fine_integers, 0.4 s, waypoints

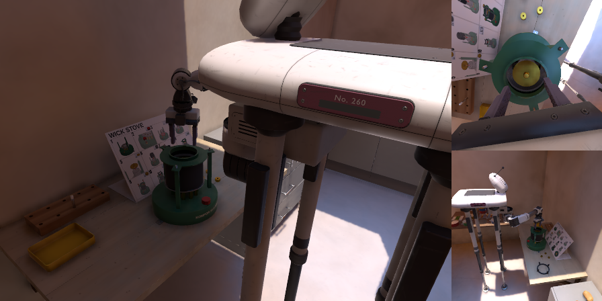R 590 -132 282, 1 0 -100, -87 -49 0, 68. Base. Camera -98 585 725, 52 -74 -44, -81 -59 3
58957,-13195,28159,27104,-15859,104,6802,0,0,0

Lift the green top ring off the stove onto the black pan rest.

59056,-13184,26130,27105,-15858,106,6802,8,1,1
